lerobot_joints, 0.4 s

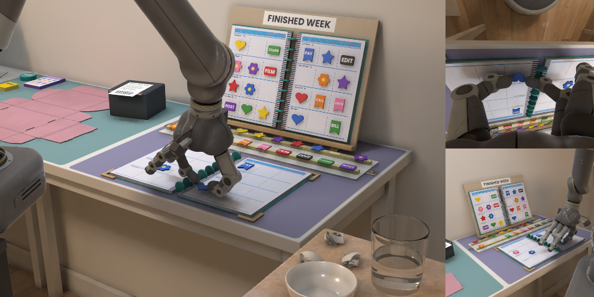R joints 60 21 -6 125 15 44 -164, 297 -359 23, 21 12 -97, 40 90 19, 24, tips 0 -27 158, 30 114 166, 0 21 160, -30 111 168. Torso joints 723. Base. Camera -916 -667 589, 91 20 -36, 20 -98 -2
{"j1.pos": 60.2, "j2.pos": 21.3, "j3.pos": -5.8, "j4.pos": 124.7, "j5.pos": 14.8, "j6.pos": 44.4, "j7.pos": -163.7, "grip.pos": 16, "thumb_x.pos": 0.0, "thumb_y.pos": -26.7, "thumb_z.pos": 157.7, "index_x.pos": 30.3, "index_y.pos": 113.6, "index_z.pos": 166.1, "middle_x.pos": 0.0, "middle_y.pos": 20.7, "middle_z.pos": 159.9, "ring_x.pos": -30.3, "ring_y.pos": 110.9, "ring_z.pos": 167.7, "t1.pos": 723.1, "forward.pos": 0.0, "left.pos": 0.0, "turn_left.pos": 0.0}

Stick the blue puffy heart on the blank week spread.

{"j1.pos": 60.2, "j2.pos": 21.7, "j3.pos": -5.7, "j4.pos": 124.9, "j5.pos": 15.0, "j6.pos": 43.7, "j7.pos": -163.6, "grip.pos": 13, "thumb_x.pos": 0.0, "thumb_y.pos": -25.3, "thumb_z.pos": 157.2, "index_x.pos": 30.3, "index_y.pos": 113.5, "index_z.pos": 166.2, "middle_x.pos": 0.0, "middle_y.pos": 18.7, "middle_z.pos": 159.9, "ring_x.pos": -30.3, "ring_y.pos": 110.8, "ring_z.pos": 167.8, "t1.pos": 723.1, "forward.pos": -0.2, "left.pos": 0.0, "turn_left.pos": 0.0}
